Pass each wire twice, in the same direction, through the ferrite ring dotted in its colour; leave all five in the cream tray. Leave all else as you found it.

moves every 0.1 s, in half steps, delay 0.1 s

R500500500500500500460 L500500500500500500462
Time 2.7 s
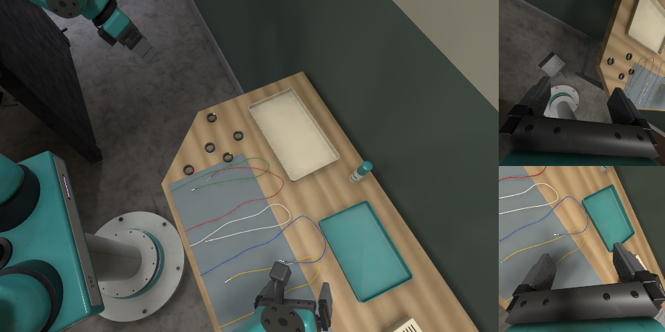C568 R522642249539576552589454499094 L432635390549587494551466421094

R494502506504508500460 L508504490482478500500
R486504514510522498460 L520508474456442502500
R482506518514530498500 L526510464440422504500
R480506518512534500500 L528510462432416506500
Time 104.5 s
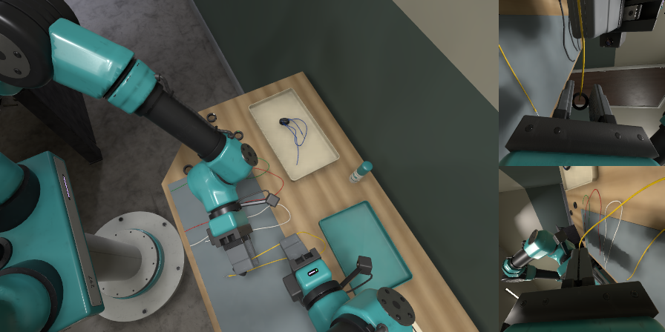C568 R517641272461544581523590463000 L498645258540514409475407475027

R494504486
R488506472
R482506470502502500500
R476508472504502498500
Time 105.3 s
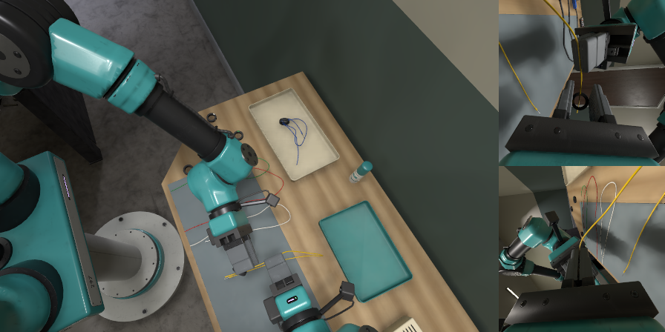C568 R509644263467537587522593469000 L498645258539514409476406475027

R474508478514510498500 L502502500488500516500
R492502490
hold
R500500500496500498503
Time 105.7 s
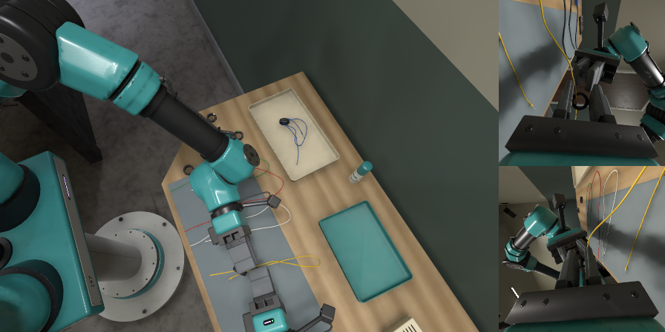C568 R503646258474528592521595477013 L498646258538512408487403482027

R504504496482502490500 L500500500
R508506490468504480500
R508504482468508474500
R506500476478512474504
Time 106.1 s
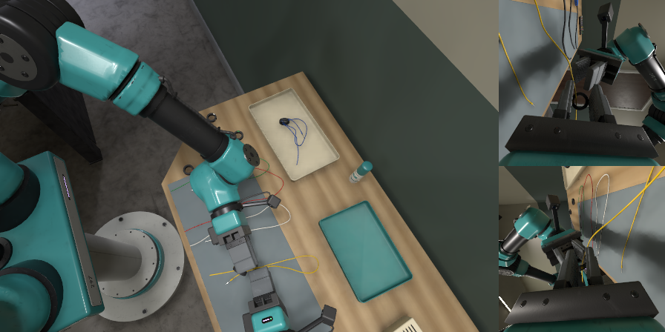C568 R503647257478541588528590465016 L498646258538511408486403482027

R494500470504518484500
R480498468530520492507
R466502470542518500500
R460504476542514506500
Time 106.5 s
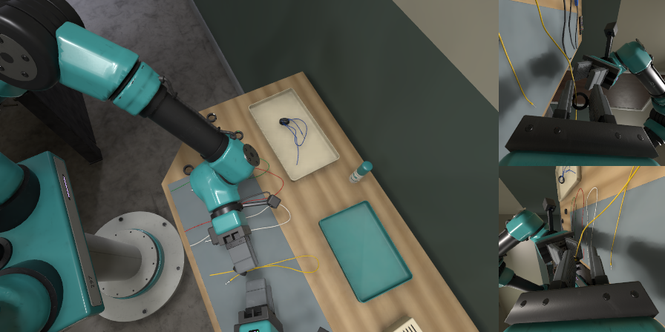C568 R502647251495542591534586462027 L498646258538512408486403482027

R472502486528508504500
hold
hold
hold
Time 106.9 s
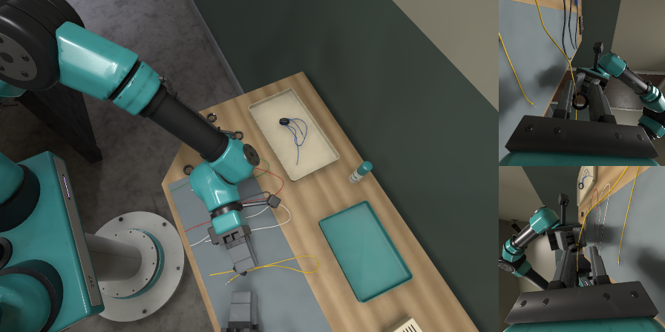C568 R496647247501523597530593478027 L498646258538512408486403482027

R482502510500498506497
R466504520502498512500
R460502524502500514500
R458502524502500514500
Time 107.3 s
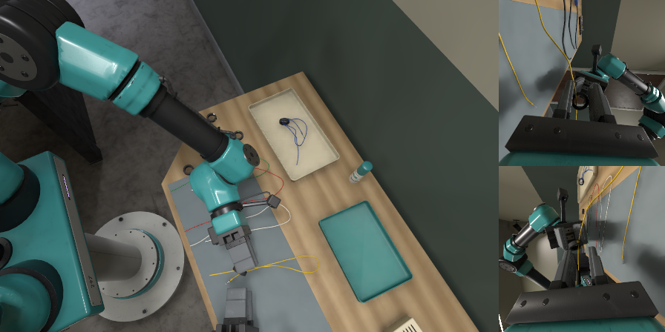C568 R493647250499522598526594479024 L498646258538512408486403482027

R460502524502498514500
R464504524502498512500
R474506526502500506500
R486506526
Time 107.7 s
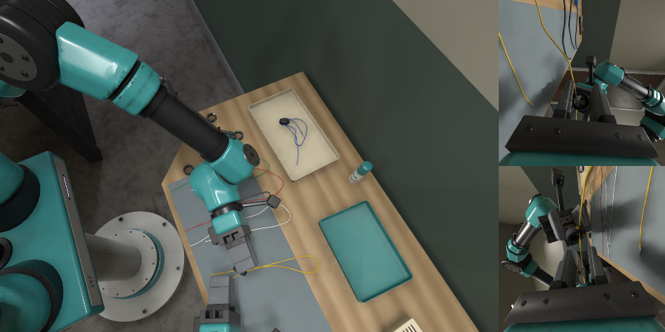C568 R484648255496520598517597481024 L498646258538512408486403482027

R494504518
hold
hold
R500500498500500502477
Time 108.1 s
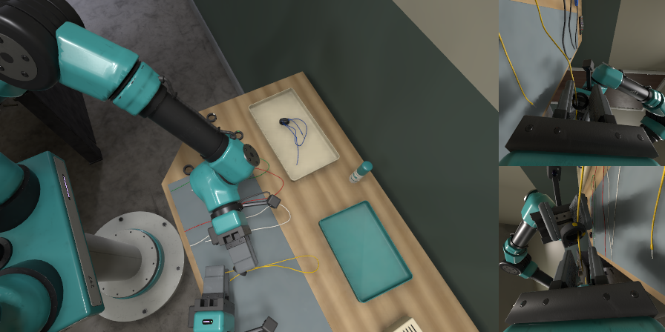C568 R482649259496520598516597481024 L498646258538512408486403482027

hold
hold
hold
hold
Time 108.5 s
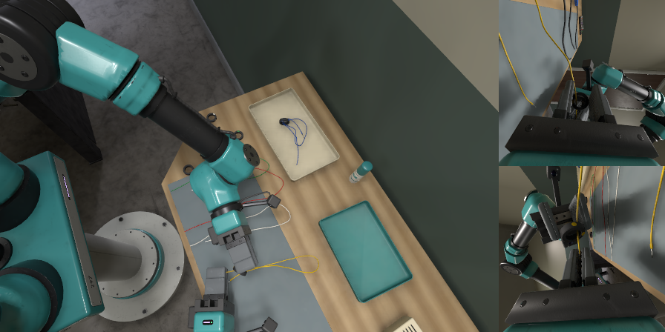C568 R482649259496520598515597481002 L498646258538512408486403482027

hold
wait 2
R490498502500496490500 L500494504512502500500
R480498502502492482500 L498486510522506500500
R474498502502490476500 L498480514530510500500
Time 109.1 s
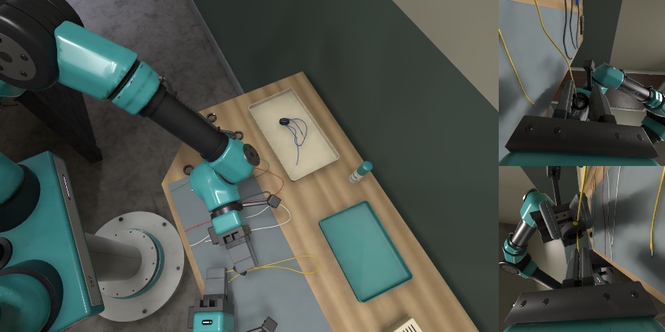C568 R481649259496520598518597481000 L498646258537515408486403479027

R470502502502488472500 L500480516534510498500
R470506500502488472500 L498478516536510498500
R474510498502486470500 L498478516538512498500
R478512498500486470500 L498480516536512498500
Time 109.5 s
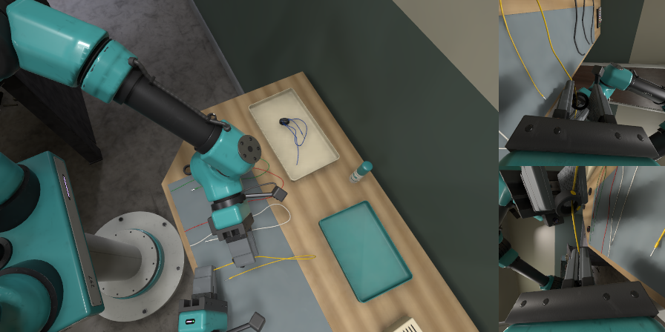C568 R475649259491519598539591485000 L498641262531536412482411457027

R482514498500488472500 L498480516536510498500
R486518496502488472500 L500480516536510498500
R490520494502488472500 L498480514536510498500
R494520494502488474500 L498484514534510498500
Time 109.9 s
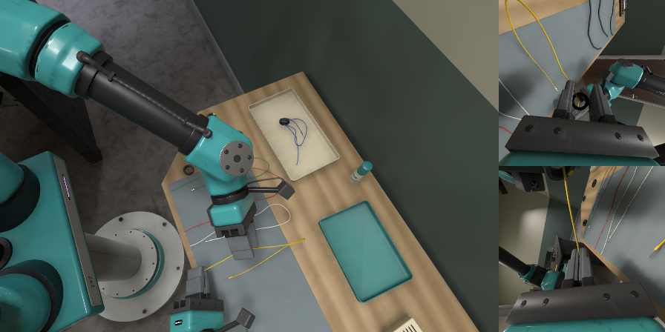C568 R471652258486521597559580491000 L497636265525558422476426437027

R498516496500490480514 L498486510528508500500
R500510498500494488500 L498492506516506500500
L498496502506502500500
L500502500
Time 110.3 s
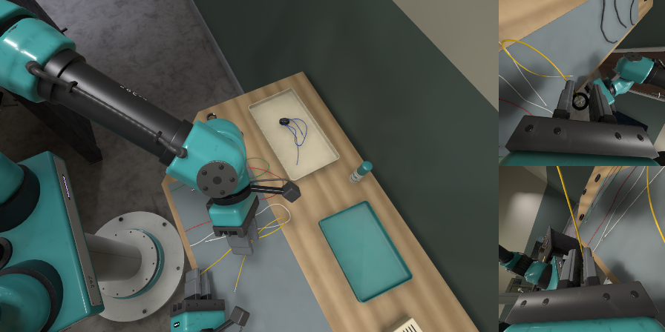C568 R470656257483522596571570496014 L497633268521572434471440425027

R502498498500502500514
R516484484502502498500
R534470472506502498500
R548462488516504494500
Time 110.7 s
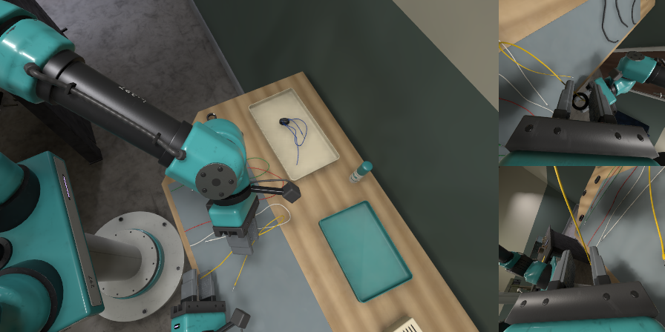C568 R471654256484522596572570496028 L497633268521573434471440425027

R554464512524508490500
R558464522528510488500
R560464522530510488500
R560462522530510488500
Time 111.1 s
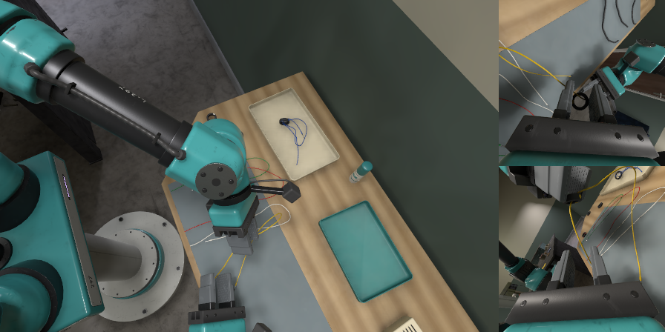C568 R483646256489508599576565503028 L497633268521573434471440425027

R556466522526510490500
R532478512516506494500
R510494504
R502500500
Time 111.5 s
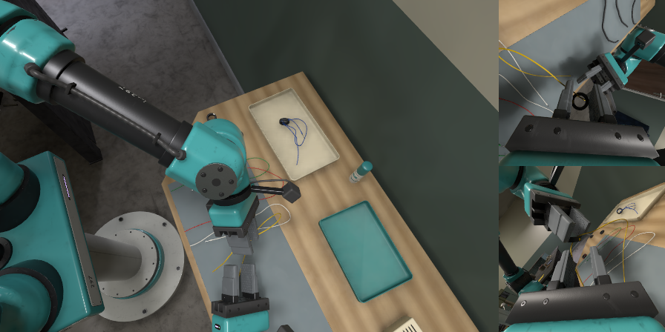C568 R494639260495491599581558509028 L497633268521573434471440425027

hold
hold
hold
hold
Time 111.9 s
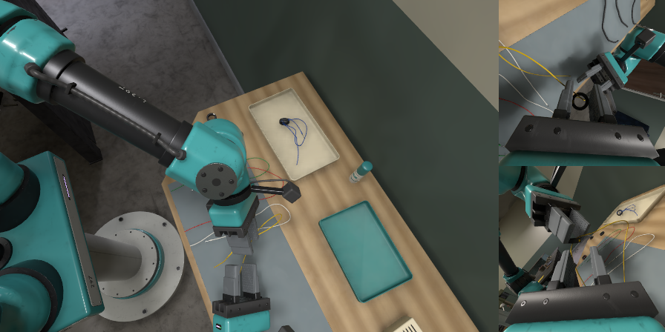C568 R494639260496490599581558509028 L497633268521573434471440425027

hold
hold
hold
hold
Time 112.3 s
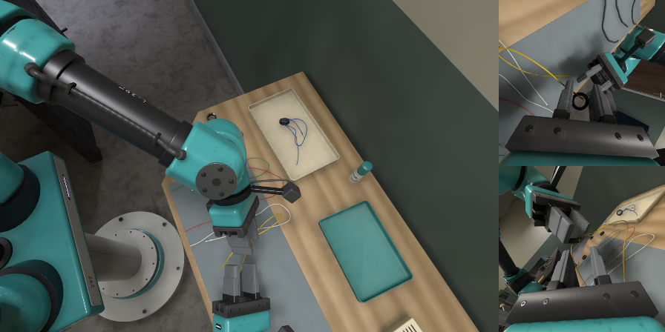C568 R494639260496490599581558509028 L497633268521573434471440425027

hold
hold
hold
hold
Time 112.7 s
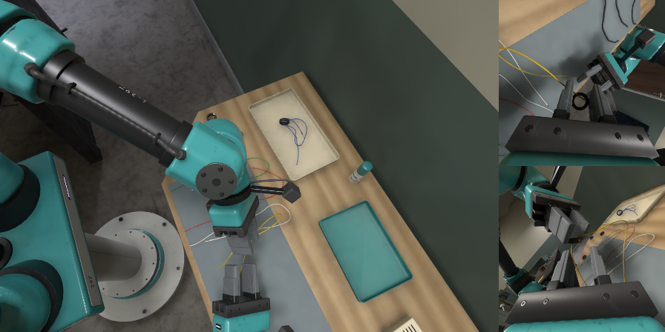C568 R494639260496490599581558509028 L497633268521573434471440425027

R482494510502490506497
R466488520502480512497
R472492526502484508500
R484500526
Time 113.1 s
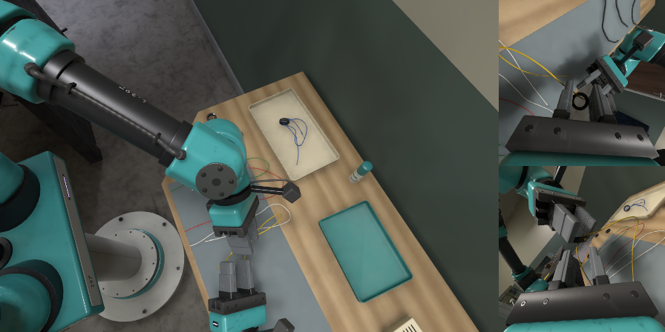C568 R490638263489489599577561516025 L497633268521573434471440425027

R492502516
R496500506
hold
R500500500500500500475
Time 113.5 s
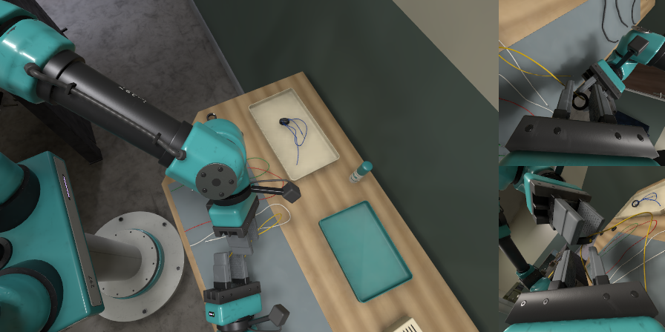C568 R488638266486488598576562518025 L497633268521573434471440425027

hold
hold
hold
hold
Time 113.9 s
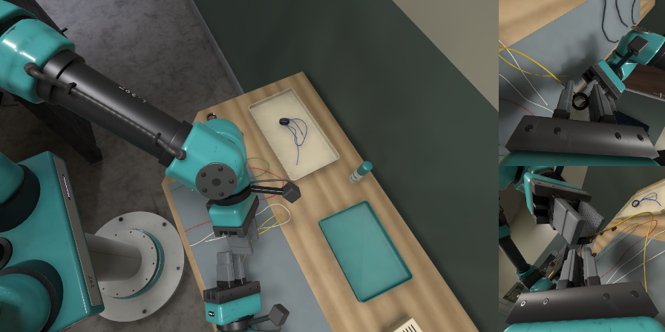C568 R488638266486488598576562518006 L497633268521573434471440425027

hold
hold
hold
R486510484496500506500
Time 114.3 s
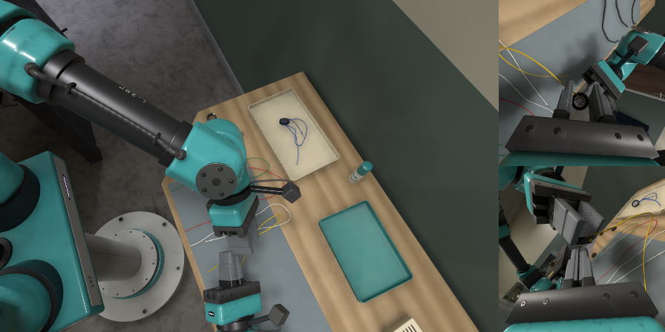C568 R488638266486488598576562518000 L497633268521573434471440425027

R472518468490502510500
R466520460488504510500
R464522462490502512500
R466522462490502512500
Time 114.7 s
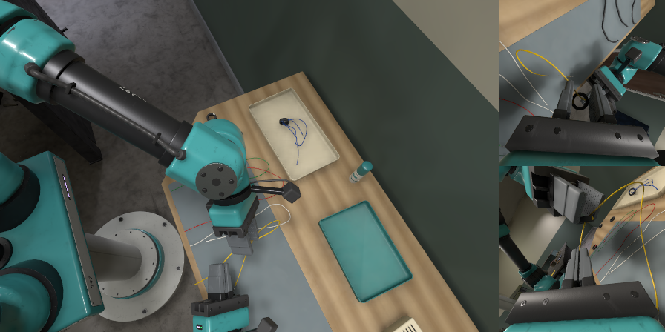C568 R482642260489494599572568512000 L497633268521573434471440425027

R466522462490502512500
R466522462490504510500
R466522462490502510500
R466520460488502512500
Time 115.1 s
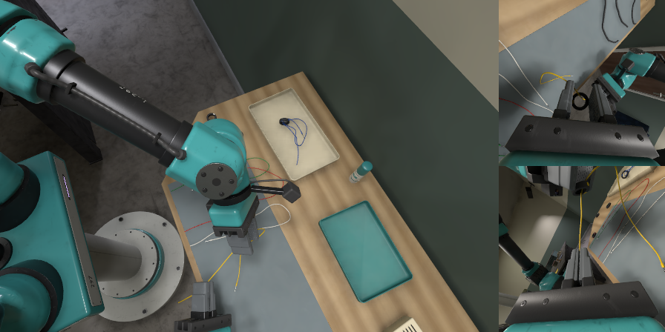C568 R474647251492500600566575506000 L497633268521573434471440425027

R468522462488502512500
R466520464490502510500
R466522462490502510500
R466522462490502512500
